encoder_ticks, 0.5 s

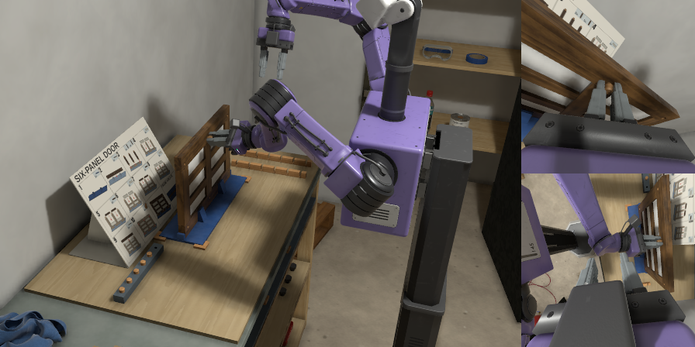R joints 156 43 61 100 3 -105 -6, 401 -123 1345, 0 34 -94, 100 0 0, 40. L joints 123 -11 51 97 -120 -76 2, 576 -121 1114, 95 -17 -28, 0 -87 50, 14. Torso joints 830. Base. Camera -21 1411 1924, 24 -84 -49, -96 -29 3
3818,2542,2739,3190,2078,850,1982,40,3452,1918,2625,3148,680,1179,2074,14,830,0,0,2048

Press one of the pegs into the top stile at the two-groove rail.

3815,2540,2739,3187,2077,850,1980,40,3437,1930,2628,3115,676,1222,2028,0,830,0,0,2048
